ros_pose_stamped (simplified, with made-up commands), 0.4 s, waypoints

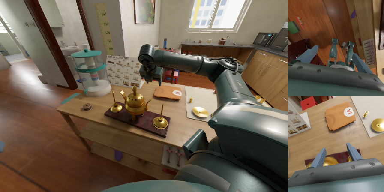R 468 -402 250, 26 -48 -84, -88 -48 -1, 66. L 314 160 355, 0 0 -100, 0 -100 0, 110. Base. Head -37 36. Camera 99 -53 518, 65 -49 -59, -60 -80 0
right_pose: {position: {x: 0.4676, y: -0.4025, z: 0.2499}, orientation: {x: 0.824, y: -0.491, z: 0.246, w: 0.143}}
right_gripper: {position: 0.0657}
left_pose: {position: {x: 0.3142, y: 0.1598, z: 0.3554}, orientation: {x: 1.000, y: 0.001, z: 0.000, w: 0.001}}
left_gripper: {position: 0.1100}
base: {forward: 0.0000, left: 0.0000, turn_left: 0.000}
head: {pan: -0.646, tilt: 0.629}

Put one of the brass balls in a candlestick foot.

right_pose: {position: {x: 0.3646, y: -0.5233, z: 0.2109}, orientation: {x: 0.778, y: -0.565, z: 0.221, w: 0.160}}
left_pose: {position: {x: 0.3142, y: 0.1598, z: 0.3554}, orientation: {x: 1.000, y: 0.001, z: 0.000, w: 0.000}}
base: {forward: -0.0001, left: -0.0002, turn_left: 0.000}
head: {pan: -0.644, tilt: 0.629}
